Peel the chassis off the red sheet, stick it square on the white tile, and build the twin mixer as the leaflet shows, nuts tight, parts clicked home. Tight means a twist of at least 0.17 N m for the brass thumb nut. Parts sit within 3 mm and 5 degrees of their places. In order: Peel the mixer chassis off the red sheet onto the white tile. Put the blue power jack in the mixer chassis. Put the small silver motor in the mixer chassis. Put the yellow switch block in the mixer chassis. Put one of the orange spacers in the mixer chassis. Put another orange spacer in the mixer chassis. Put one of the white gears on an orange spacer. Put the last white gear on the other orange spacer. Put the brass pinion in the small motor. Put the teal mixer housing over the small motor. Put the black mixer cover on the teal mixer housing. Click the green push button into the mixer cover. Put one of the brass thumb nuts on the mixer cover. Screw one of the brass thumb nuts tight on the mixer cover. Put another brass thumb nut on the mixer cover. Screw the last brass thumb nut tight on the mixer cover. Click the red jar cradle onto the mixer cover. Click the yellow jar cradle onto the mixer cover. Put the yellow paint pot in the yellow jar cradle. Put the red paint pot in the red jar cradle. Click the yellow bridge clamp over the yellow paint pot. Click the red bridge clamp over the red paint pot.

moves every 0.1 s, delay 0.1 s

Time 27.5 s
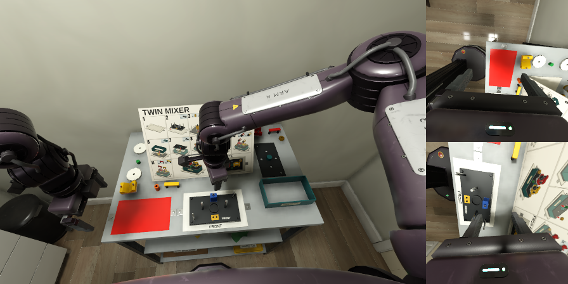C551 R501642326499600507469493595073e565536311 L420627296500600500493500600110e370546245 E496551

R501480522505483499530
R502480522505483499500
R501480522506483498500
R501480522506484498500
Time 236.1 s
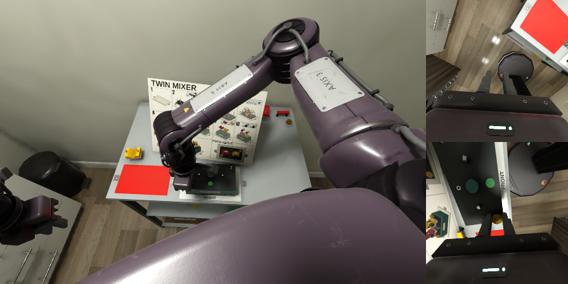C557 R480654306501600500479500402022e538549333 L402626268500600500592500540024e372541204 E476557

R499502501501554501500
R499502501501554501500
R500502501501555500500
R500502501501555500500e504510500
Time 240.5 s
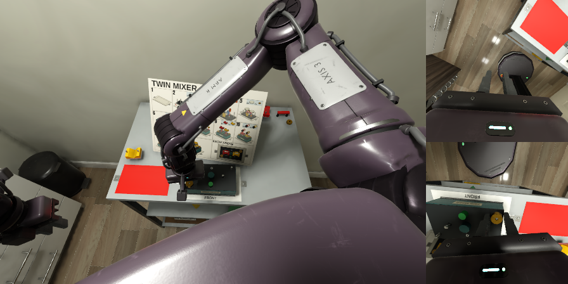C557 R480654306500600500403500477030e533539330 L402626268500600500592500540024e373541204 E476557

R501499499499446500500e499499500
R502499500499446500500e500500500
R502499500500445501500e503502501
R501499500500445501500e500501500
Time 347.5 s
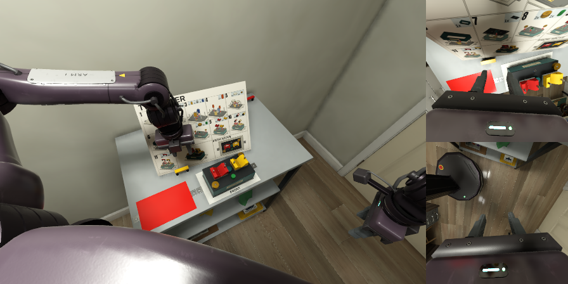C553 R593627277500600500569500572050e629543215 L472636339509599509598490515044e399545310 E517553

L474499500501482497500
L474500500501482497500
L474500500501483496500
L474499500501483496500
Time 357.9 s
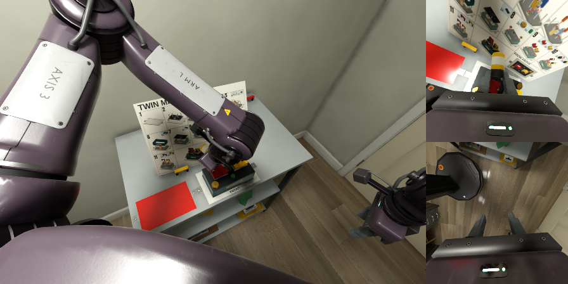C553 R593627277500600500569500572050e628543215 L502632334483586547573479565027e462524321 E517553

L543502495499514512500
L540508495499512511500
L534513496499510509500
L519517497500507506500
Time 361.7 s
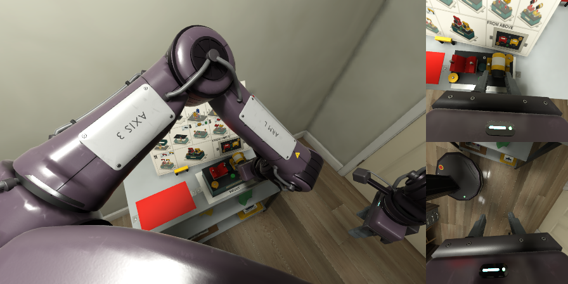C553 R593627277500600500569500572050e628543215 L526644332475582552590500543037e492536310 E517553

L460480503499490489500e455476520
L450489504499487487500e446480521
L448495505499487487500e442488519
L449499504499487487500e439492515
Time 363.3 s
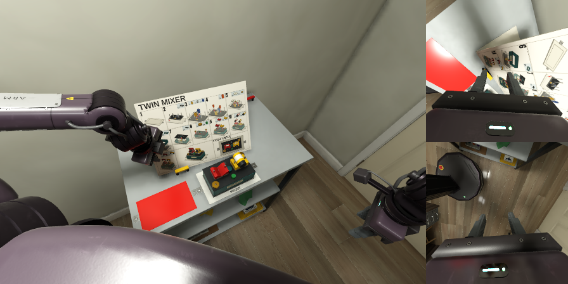C553 R593627277500600500569500572050e629543215 L451635339507592537523462590045e381544288 E517553

L464502504498489489500e487532447
L461504508498488488500e493516456
L467505519499488486500e496502475
L478509530499489485500e499488503
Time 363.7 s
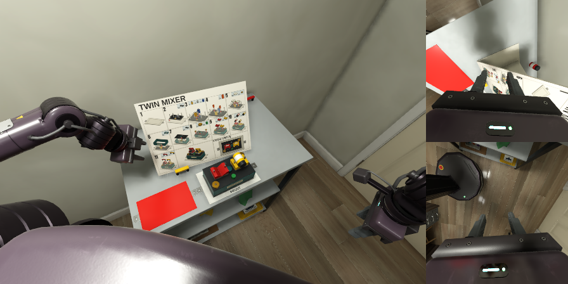C553 R593627277500600500569500572050e629543215 L435637342517591537501462593045e374560263 E517553

L489513540500491484500e502481525
L496515545500492483500e504481534
L499515545500493483500
L501514543501493483500
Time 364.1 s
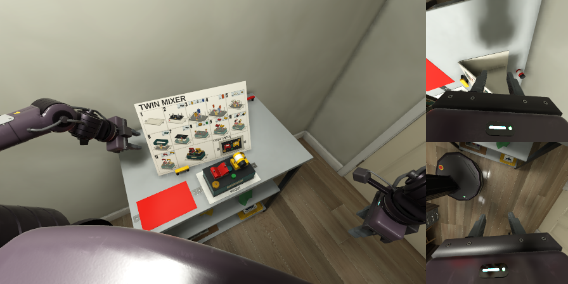C553 R593627277500600500569500572050e629543216 L429642359533586539479467592045e374554270 E517553

L506512542501492482500
L515511542501492482500
L525509543501491483500
L532508543500491484500e526516540
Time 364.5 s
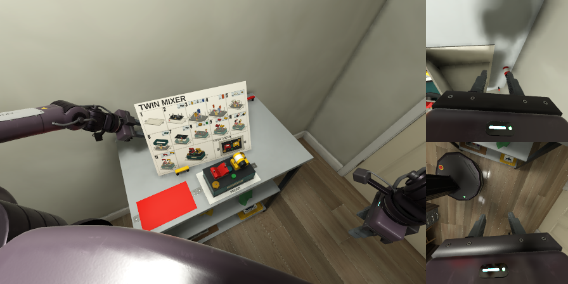C553 R593627277500600500569500572050e629543215 L431648379550574544461474588045e381552287 E517553

L537506542500491483500e528521536
L540506539500491483500
L539503536500491484500
L535503532500492485500
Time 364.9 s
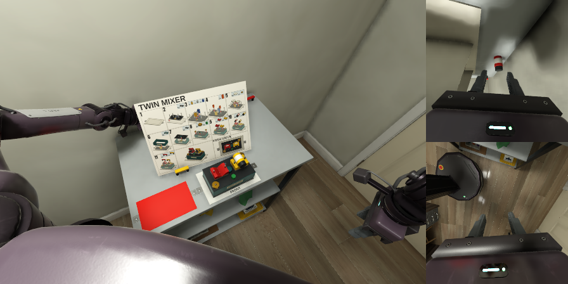C553 R593627277500600500569500572050e629543215 L446652397561560551445487582045e392560302 E517553

L528503526500494487500
L520503518500496490500
L512501510500497494500
L505499503
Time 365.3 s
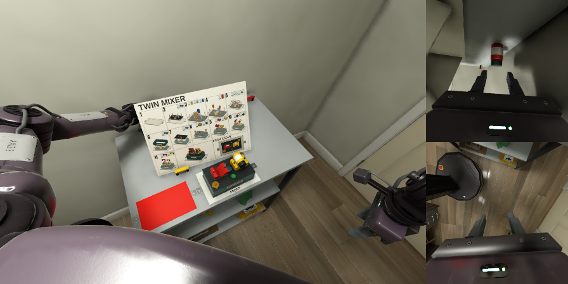C553 R593627276500600500569500572050e629543214 L458654409567548556436499577045e403571309 E517553

L501498500
hold
hold
hold
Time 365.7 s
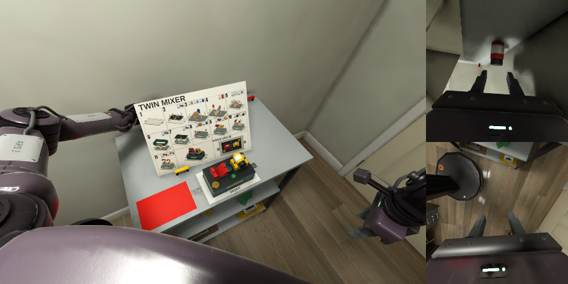C553 R593627277500600500569500572050e629543215 L460654410567547557435500576045e405572309 E517553

hold
L502499499
hold
hold
hold
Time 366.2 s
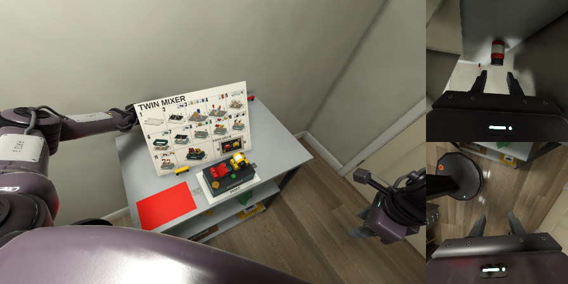C553 R593627277500600500569500572050e629543215 L460654410567547557435500576045e405573309 E517553

L501506498
L503513497
L503514497
L500510498
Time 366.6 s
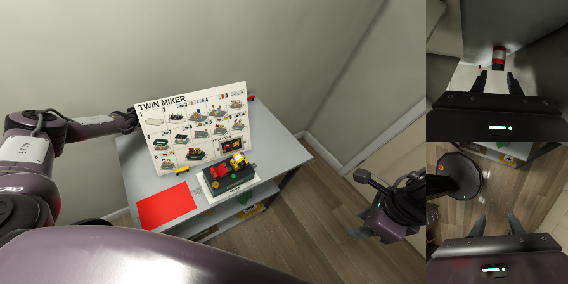C553 R593627277500600500569500572050e629543215 L461658410567547557435500576045e406575310 E517553

L499505499
hold
hold
L501498498500500500495
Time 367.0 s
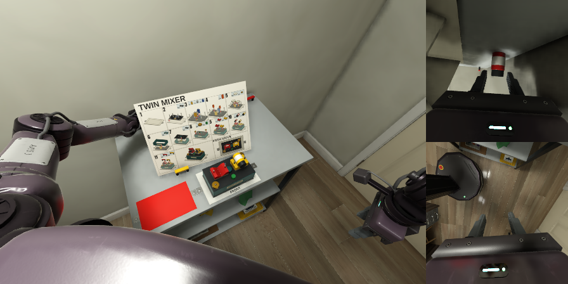C553 R593627277500600500569500572050e629543215 L461660410567547557435500576045e408577310 E517553

hold
L500499499
hold
L500499499501500500495
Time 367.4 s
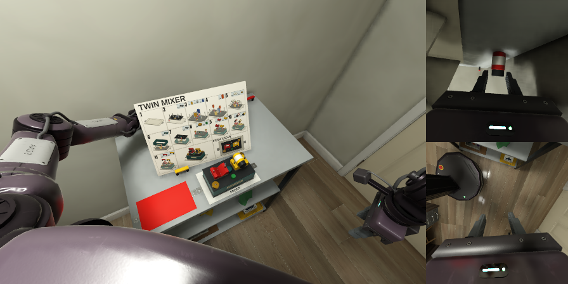C553 R593627277500600500569500572050e629543215 L461660410567547557435500576040e408577310 E517553

hold
L500498499500500500495
hold
L500499498500500500495
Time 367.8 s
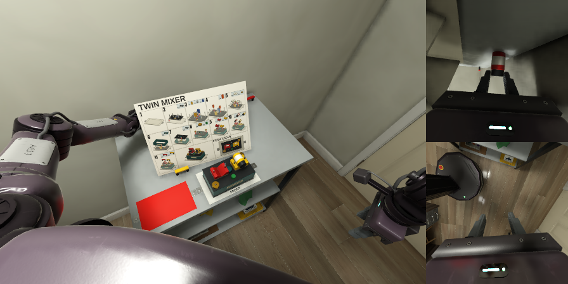C553 R593627277500600500569500572050e629543215 L461660410567547557435500576030e408577310 E517553

hold
L500499498500500500495
hold
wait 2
L499486498
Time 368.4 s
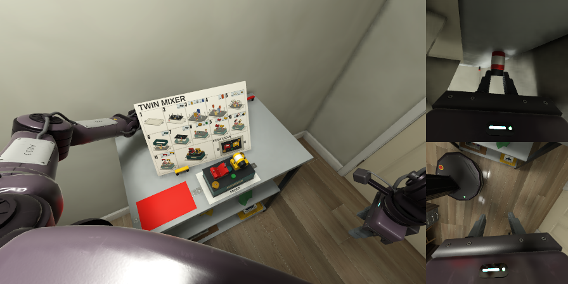C553 R593627277500600500569500572050e629543215 L461660410567547557435500576027e408577310 E517553

L496472496500501502500e486476501
L484470485501503507500
L473476472502506512500
L465486465502509515500
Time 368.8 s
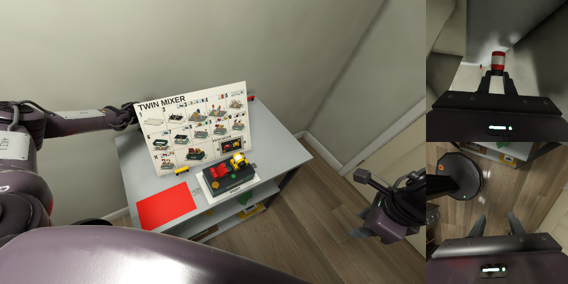C553 R593627276500600500569500572050e629543214 L456650405565551556438494578027e400567308 E517553

L463493464501510516500
L463497463501510516500
L466497462501510516500
L470496460501510516500
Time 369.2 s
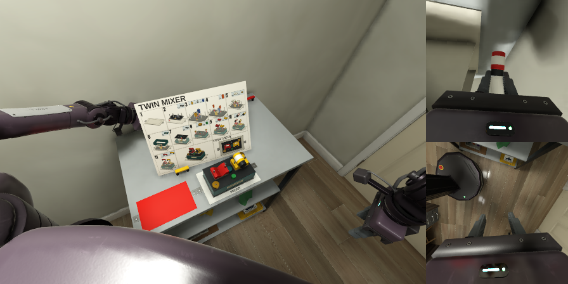C553 R593627277500600500569500572050e629543215 L440647390558565549453479585027e388556297 E517553

L474494458501510516500
L481491457501510517500
L489490458501509518500
L496489459500508518500
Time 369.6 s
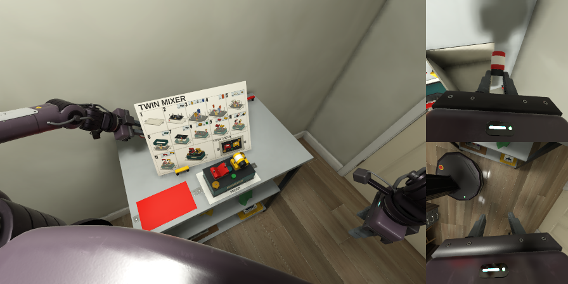C553 R593627277500600500569500572050e629543215 L430644372547577542472468590027e378552281 E517553

L499488458500508517500
L500487458500509517500
L501488457500509517500
L508489460500510517500
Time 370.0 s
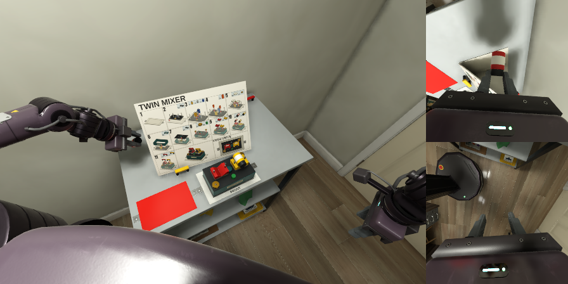C553 R593627277500600500569500572050e629543215 L429639354531587538493462592027e374552267 E517553

L517489465501511516500
L529491473501512515500
L538494480501513514500
L542495485501514513500
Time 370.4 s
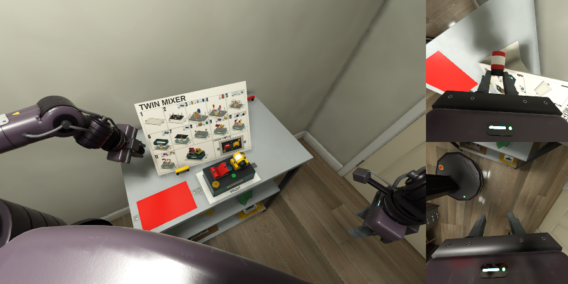C553 R593627277500600500569500572050e629543216 L439635341516592536518462591027e374552266 E517553

L544496488502514513500
L544497489502514512500e530494566
L544498489501514512500
L542497490501513513500
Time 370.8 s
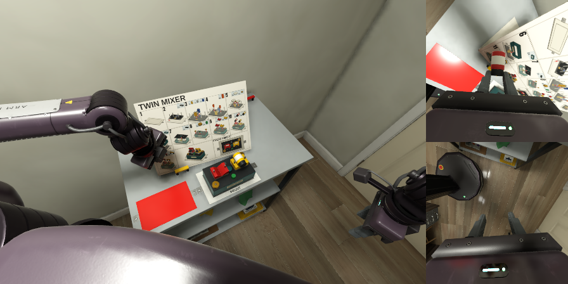C553 R593626277500600500569500572050e629543215 L458633335506593536544466583027e382549290 E517553

L544498489501514513500e568482565
L545498489501514512500e579471555
L544497489501514512500e585462541
L543498488501514512500e591463526
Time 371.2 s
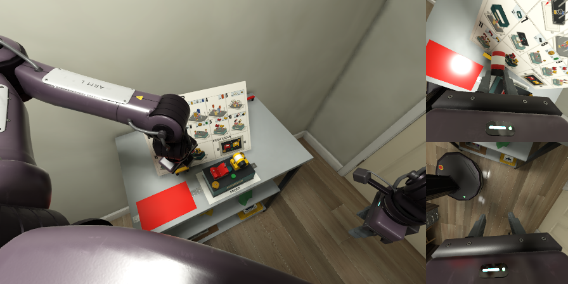C553 R593627277500600500569500572050e629543215 L477633330495593537566475571027e411541317 E517553

L543498487501514512500e590467512
L543499487500515513500e589469498
L542501488500514513500e585473487
L538506489500513511500e573487482
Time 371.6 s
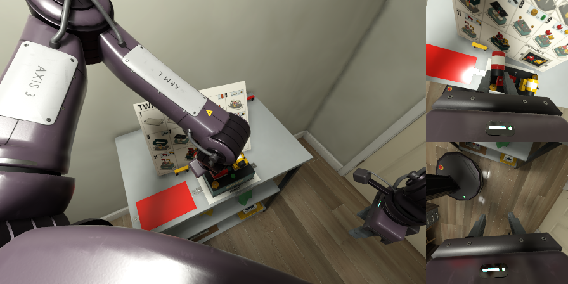C553 R593627277500600500569500572050e629543215 L496633326485590540583489554027e450526323 E517553

L532512491499511509500e555503485
L519516494499507506500
L507516497
L500510499
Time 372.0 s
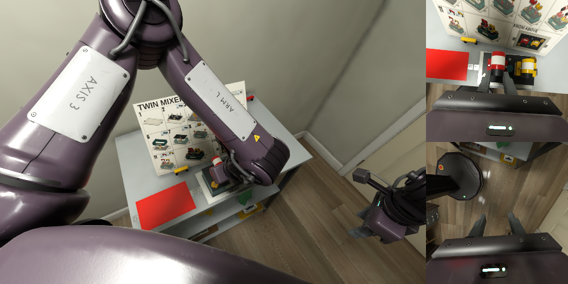C553 R593627277500600500569500572050e628543215 L507639323479588542590501543027e474525317 E517553

L498503499
hold
hold
hold
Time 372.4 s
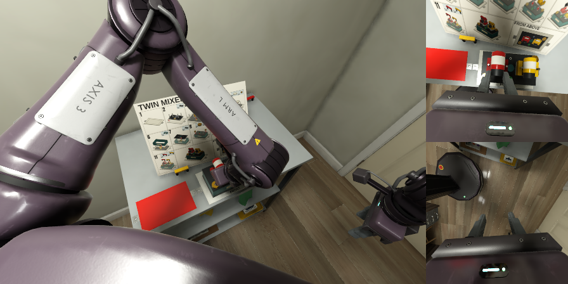C553 R593627277500600500569500572050e629543215 L508641323480589542590500543027e476527317 E517553

hold
L498500500
L497500500
hold
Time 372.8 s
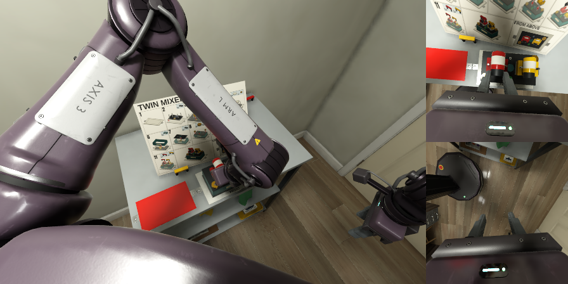C553 R593627277500600500569500572050e628543215 L508641323480589542590500543027e476527317 E517553

hold
hold
L499504499
L499509499501500500500
L499510499
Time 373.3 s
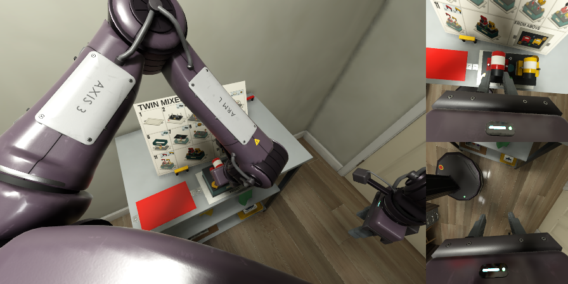C553 R593627277500600500569500572050e628543215 L508642323480589542590500543027e476528317 E517553

L499508499
L498507499
L498506499
hold
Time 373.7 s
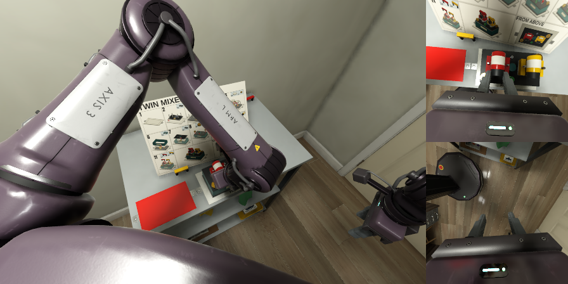C553 R593627277500600500569500572050e628543215 L507646322480588543590500543027e478531317 E517553

hold
L498501499499500500510
hold
L498501499500500500500
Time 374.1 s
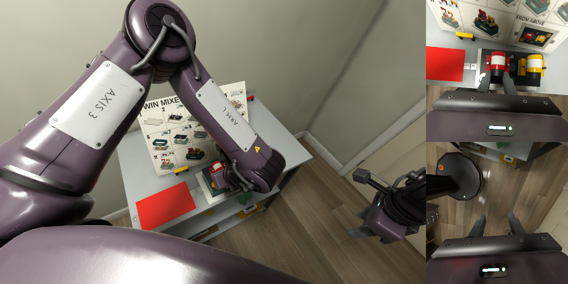C553 R593627277500600500569500572050e628543215 L508647323480588543590500543027e478531318 E517553

hold
hold
hold
hold
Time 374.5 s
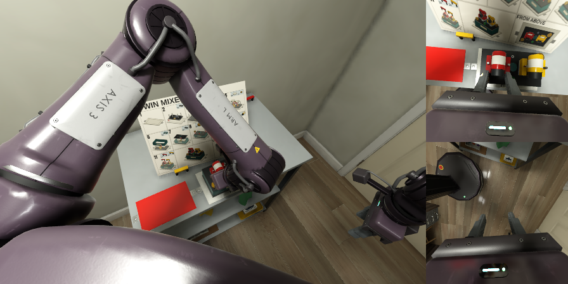C553 R593627277500600500569500572050e628543215 L507647323480588543590500543037e479532317 E517553

hold
L499486499
L498473499500499499483
L493472501499495496500
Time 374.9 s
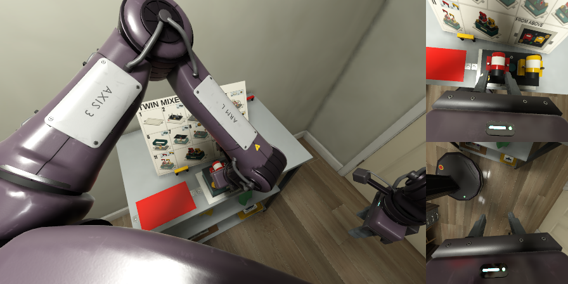C553 R593627277500600500569500572050e628543215 L507643322480588543590500543037e478530317 E517553

L488478504499490494500
L484489505499486492500
L483498506498485492500
L483502506498485492500e474500506
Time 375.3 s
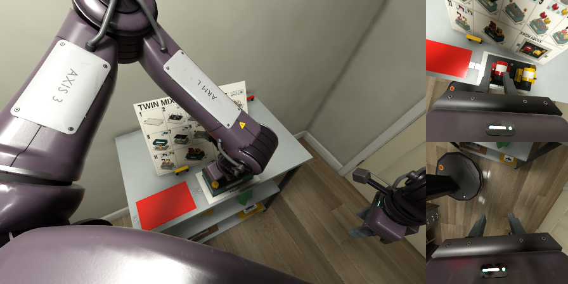C553 R593627277500600500569500572050e628543215 L503636324482591538582492557020e467524320 E517553

L484503505498484491500
L484502505498484492500
L483502505498484492500
L483503505497484492500
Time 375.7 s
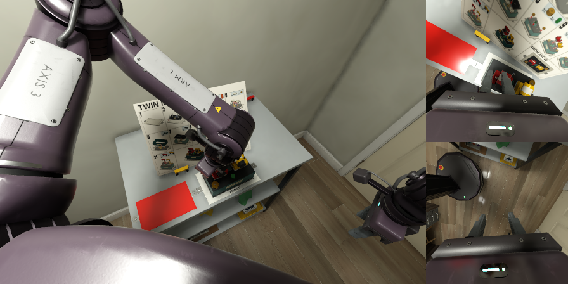C553 R593627277500600500569500572050e628543215 L496637327485594531564485576020e454524322 E517553

L483504505497484493500
L483506505497484494500e471511502
L484507505497484494500e468518502
L484509505497484494500
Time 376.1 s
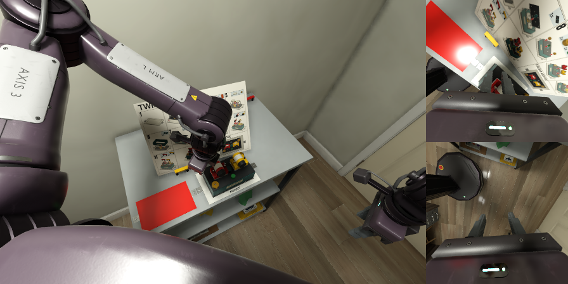C553 R593627277500600500569500572050e629543215 L489639330489597523541483590020e440527323 E517553

L483511505497484494500
L483511506497483494500e471515497
L483511505497483495500e470520496
L483511505497484495500
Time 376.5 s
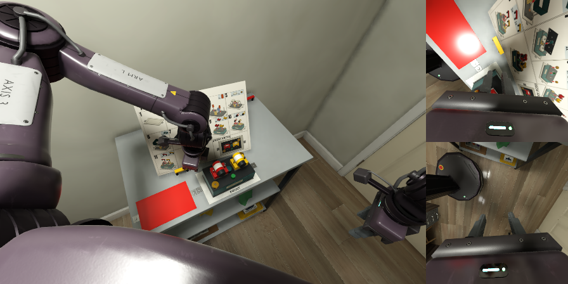C553 R593627277500600500569500572050e629543215 L482644333492598516515485598020e427534323 E517553

L483511505496484495500
L484511506496483496500e480514494
L484511505496483496500e480519493
L484512505496483496500
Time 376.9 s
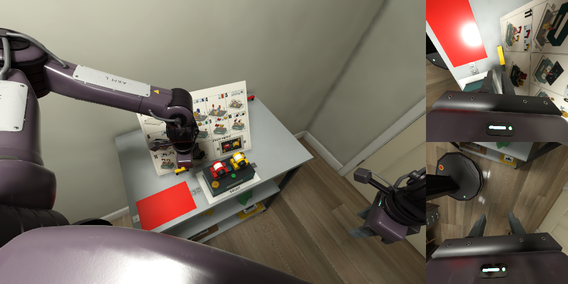C553 R593627277500600500569500572050e629543215 L475649335496600508489491599020e416541320 E517553

L484513505496483497500
L486515505496485497500
L488518503497488498500
L493519502498493499500
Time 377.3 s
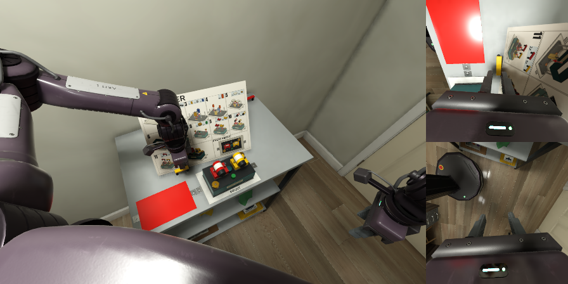C553 R593627277500600500569500572050e629543215 L469655338500600501465498594020e410547317 E517553

L497517500499497499500
L499509499
hold
hold
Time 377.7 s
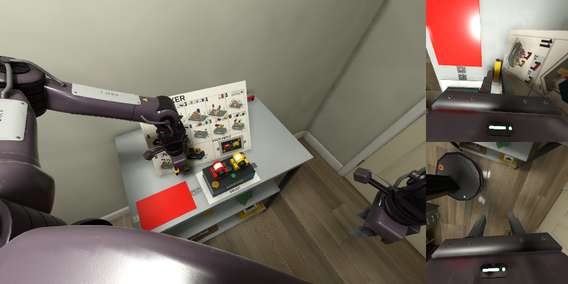C553 R593627277500600500569500572050e629543215 L468661338500600500461500592020e409550317 E517553

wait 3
L501500499
hold
hold
L499499499
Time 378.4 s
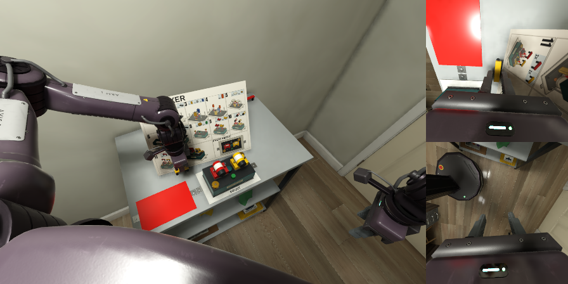C553 R593627277500600500569500572050e629543215 L468661338500600500461500592020e410551317 E517553

hold
L499502500
L500508500500501500500
L500511499
L500510499
L500506499
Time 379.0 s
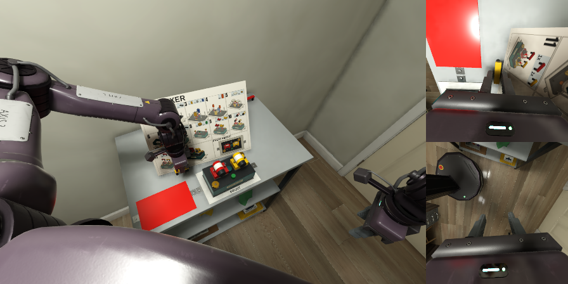C553 R593627277500600500569500572050e629543215 L468664338500600500462500593020e411552318 E517553

hold
hold
L499499499500500500480
hold
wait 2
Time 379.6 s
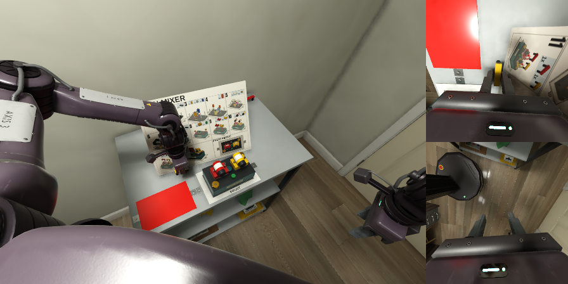C553 R593627277500600500569500572050e629543215 L468666338500600500462500593020e411553318 E517553

hold
hold
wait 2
L501486499
L504472499e498486500
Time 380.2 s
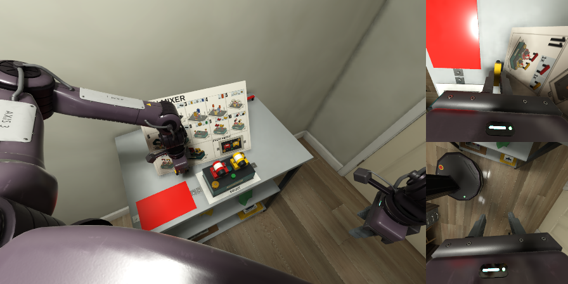C553 R593627277500600500569500572050e629543215 L468666338500600500462500593013e411553318 E517553

L514464499e506483503
L526462498500499500500e514484507
L535462498e524484511
L538463498e529486512
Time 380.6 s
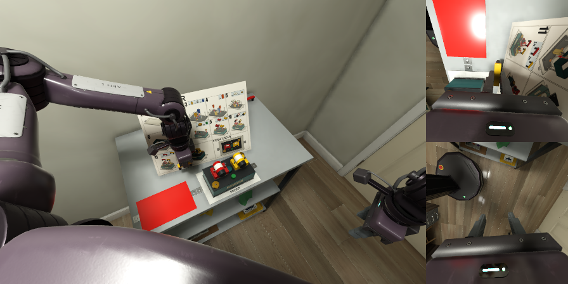C553 R593627277500600500569500572050e629543215 L475652338501600500461500592013e413546319 E517553

L539464498499499500500
L538466498
L542472498500499500500e541480509
L546480498500498500500e547482508
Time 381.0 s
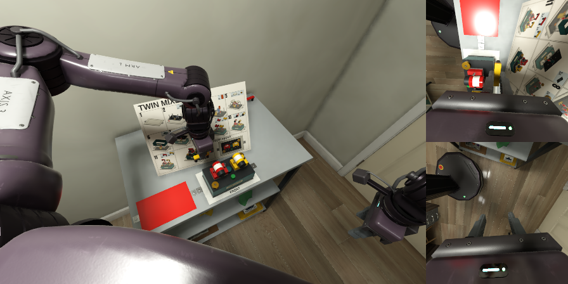C553 R593628277500600500569500572050e629543215 L492637338500600499460501592013e424541323 E517553

L550487498e548491506
L550494498500499499500e548499504
L545501498500499499500
L536507498500499499500
